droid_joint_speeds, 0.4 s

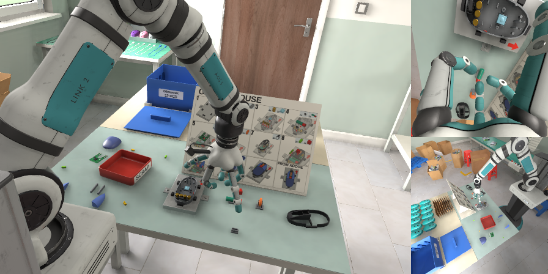R joints 32 32 108 5 40 0, 501 -260 71, 3 5 -100, 80 -59 0, 28, tips 0 -22 133, 112 -36 129, 13 18 133, -13 18 133, -112 -36 129. Torso joints 686. Base. Camera -242 -345 659, 85 16 -50, 22 -97 7

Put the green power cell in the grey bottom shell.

[0.11, 0.32, -0.42, -0.07, 0.13, -1.19, 0.82, 0.000, 0.000, 0.000, 0.000, 0.000, 0.000, 0.000, 0.000, 0.000, 0.000, 0.000, 0.000, 0.000, 0.000, 0.000, 0.000, 0.000, 0.000, 0.000]
